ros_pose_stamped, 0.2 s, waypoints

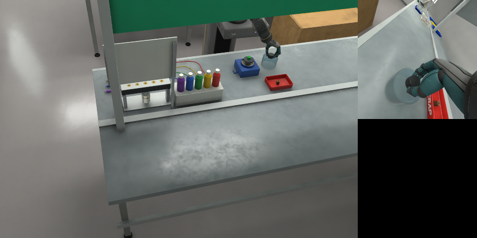R 428 101 75, 0 0 -100, 34 94 0, 26, tips 13 19 105, 20 57 105, 5 57 105. Base. Camera 1865 -761 1249, -66 16 -74, 19 98 3
pose: {position: {x: 0.4281, y: 0.1010, z: 0.0751}, orientation: {x: 0.171, y: 0.985, z: 0.002, w: 0.002}}
gripper: {position: 0.0258}
thumb: {thumb_x: 0.0129, thumb_y: 0.0188, thumb_z: 0.1046}
index: {index_x: 0.0197, index_y: 0.0574, index_z: 0.1053}
middle: {middle_x: 0.0052, middle_y: 0.0568, middle_z: 0.1055}
base: {forward: 0.0000, left: 0.0000, turn_left: 0.000}

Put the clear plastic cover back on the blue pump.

pose: {position: {x: 0.4280, y: 0.1013, z: 0.0904}, orientation: {x: 0.171, y: 0.985, z: 0.002, w: 0.002}}
gripper: {position: 0.0112}
thumb: {thumb_x: 0.0136, thumb_y: 0.0272, thumb_z: 0.1027}
index: {index_x: 0.0190, index_y: 0.0531, index_z: 0.1045}
middle: {middle_x: 0.0051, middle_y: 0.0527, middle_z: 0.1038}
base: {forward: 0.0000, left: 0.0002, turn_left: 0.000}
